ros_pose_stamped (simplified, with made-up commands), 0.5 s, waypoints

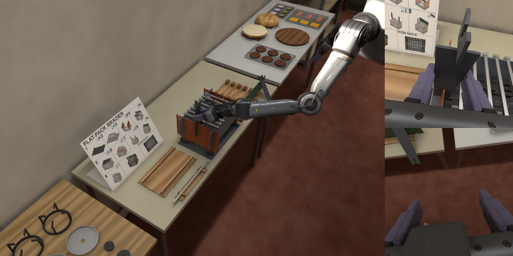R 361 -129 289, 37 13 -92, 34 -94 0, 94. L 458 740 246, 79 24 -57, 28 -96 -2, 43. Base. Camera -498 1592 1389, 55 -47 -69, -65 -76 0
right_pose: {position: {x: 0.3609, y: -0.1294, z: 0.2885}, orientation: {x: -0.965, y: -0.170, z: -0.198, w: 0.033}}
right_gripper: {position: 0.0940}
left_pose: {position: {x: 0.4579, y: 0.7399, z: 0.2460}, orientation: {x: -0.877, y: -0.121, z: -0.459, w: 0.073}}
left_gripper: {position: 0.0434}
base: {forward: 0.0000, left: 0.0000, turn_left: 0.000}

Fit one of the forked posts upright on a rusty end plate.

left_pose: {position: {x: 0.4579, y: 0.7398, z: 0.2450}, orientation: {x: -0.879, y: -0.120, z: -0.456, w: 0.076}}
left_gripper: {position: 0.0624}
